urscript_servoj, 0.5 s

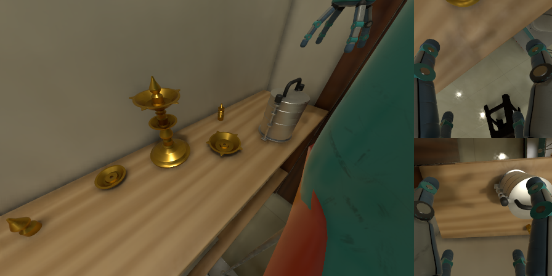R joints 46 136 -80 111 120 -59 -55, 184 -638 269, 0 0 -100, 82 57 0, 126, tips 0 -73 123, 73 0 123, 0 73 123, -73 0 123. L joints 20 98 -38 142 -99 71 -35, 251 382 168, -1 0 -100, 0 -100 0, 126, tips 0 73 123, 73 0 123, 0 -73 123, -73 0 123. Torso joints 501. Base. Head -48 41. Camera 132 -63 323, 50 -56 -66, -74 -67 0
servoj([0.8012, 2.3746, -1.3967, 1.9405, 2.0885, -1.0354, -0.9515]) # right
rq_move(0) # right
set_thumb([0.000, -0.073, 0.123]) # right
set_index([0.073, 0.000, 0.123]) # right
set_middle([0.000, 0.073, 0.123]) # right
set_ring([-0.073, 0.000, 0.123]) # right
servoj([0.3554, 1.7150, -0.6666, 2.4785, -1.7334, 1.2470, -0.6075]) # left
rq_move(0) # left
set_thumb([0.000, 0.073, 0.123]) # left
set_index([0.073, 0.000, 0.123]) # left
set_middle([0.000, -0.073, 0.123]) # left
set_ring([-0.073, 0.000, 0.123]) # left
set_torso([0.501])
set_base([0.000, 0.000, 0.0000])
set_head([-0.8377, 0.7154])

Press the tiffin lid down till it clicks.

halt
